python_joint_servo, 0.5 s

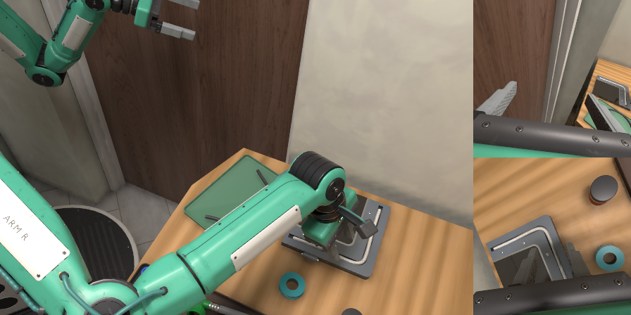R joints 37 55 -34 85 -134 80 -99, 654 -540 95, 30 -20 -93, -88 -44 -19, 44. L joints 19 5 -32 130 1 -74 12, 569 16 289, 86 -40 -33, -44 -90 -4, 110. Torso joints 691. Camera 295 -827 840, 27 58 -76, 91 -41 1
right.servo_j([0.639, 0.964, -0.599, 1.485, -2.339, 1.400, -1.737])
right.gripper.move(0.044)
left.servo_j([0.339, 0.095, -0.557, 2.269, 0.017, -1.283, 0.216])
left.gripper.move(0.110)
torso.move(0.691)

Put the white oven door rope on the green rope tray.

right.servo_j([0.819, 0.824, -0.794, 1.281, -2.553, 1.432, -1.956])
left.servo_j([0.339, 0.095, -0.558, 2.271, 0.016, -1.284, 0.216])
